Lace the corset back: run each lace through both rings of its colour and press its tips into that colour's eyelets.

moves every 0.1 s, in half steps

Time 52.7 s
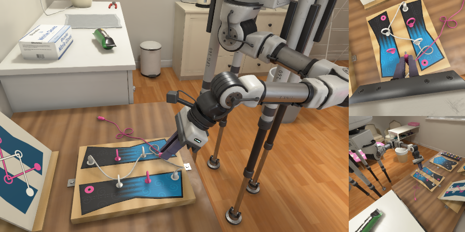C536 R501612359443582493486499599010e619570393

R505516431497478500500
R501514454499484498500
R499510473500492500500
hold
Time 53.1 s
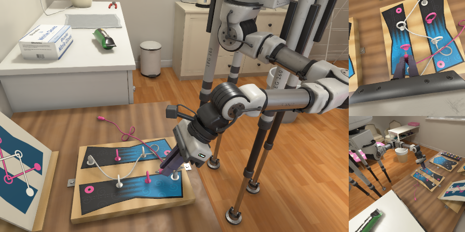C536 R501614350444582487477500597010e617571392

R500502497
hold
hold
hold
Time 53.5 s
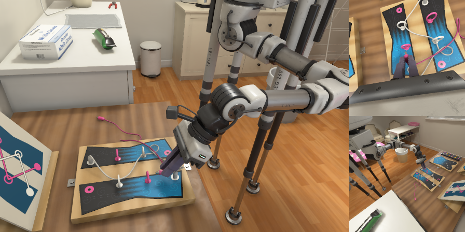C536 R501614350444582487477500597010e617571392

hold
hold
hold
hold
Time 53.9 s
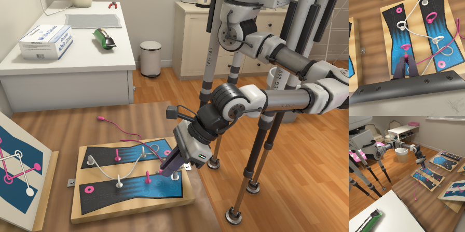C536 R501614350444582487477500597010e617571392

hold
hold
hold
hold
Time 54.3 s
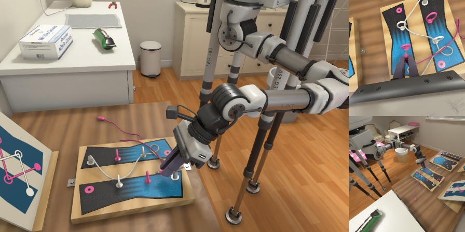C536 R501614350444582487477500597010e617571392

hold
hold
hold
hold
